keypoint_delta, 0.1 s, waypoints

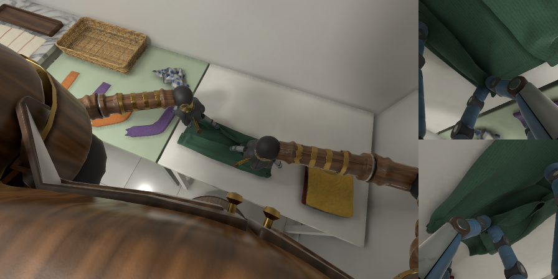R 216 871 298, 8 97 22, 36 -24 90, 0, tips 0 -8 179, 115 0 177, 0 12 179, -116 0 177. L -74 878 508, 9 97 22, -36 24 -90, 0, tips 0 8 179, 121 0 176, 0 -11 182, -115 0 177. Base. Camera 916, 0 91 41, 100 0 0

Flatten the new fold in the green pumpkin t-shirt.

R500506497500500498500500498t500526482i500500500m500464474r500500500 L498504497500500498500500498t500475483i500500500m500540469r500500500 B500499500
